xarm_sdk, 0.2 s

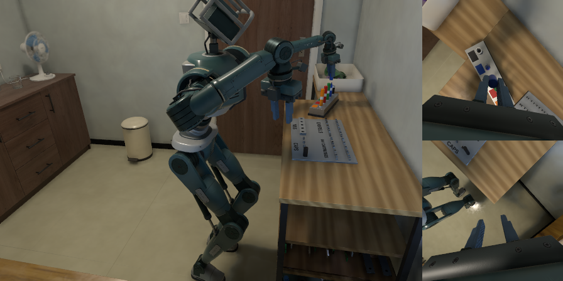R 369 -335 1112, 8 15 -98, 91 -42 1, 36. L 498 625 995, 18 12 -98, 60 -80 1, 18. Base. Camera 488 -1220 1486, -33 83 -45, 93 35 -5
right.set_servo_cartesian([368.8, -335.1, 1112.0, 179.7, -9.9, 65.3])
right.set_gripper_position(280)
left.set_servo_cartesian([497.6, 624.7, 994.8, 179.6, -12.7, 36.6])
left.set_gripper_position(141)
base.move(0.0, 0.0, 0.0)

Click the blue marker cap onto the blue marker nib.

right.set_servo_cartesian([368.9, -335.3, 1111.9, 179.7, -9.9, 65.3])
left.set_servo_cartesian([502.7, 645.9, 983.5, 180.1, -13.2, 37.4])
left.set_gripper_position(1)
